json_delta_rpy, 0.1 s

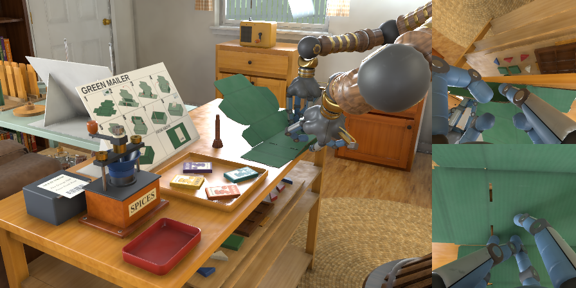R 624 -127 31, 2 0 -100, 76 65 2, 0, tips 0 27 161, 35 4 188, -1 33 190, -31 3 189. L 497 135 46, 34 -46 -82, -27 79 -55, 15, tips 0 0 179, 34 0 132, 0 -34 132, -34 0 132. Base. Camera 165 1340 537, 46 -81 -37, -87 -50 0

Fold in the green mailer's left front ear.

{"right": {"thumb": {"thumb_x": 0.0, "thumb_y": 0.0, "thumb_z": -1.0}}, "left": {"position": {"x": 11.6, "y": -3.6, "z": 6.0}, "rotation": {"roll": 0.2, "pitch": 0.3, "yaw": -0.9}, "grip": 0.07}}
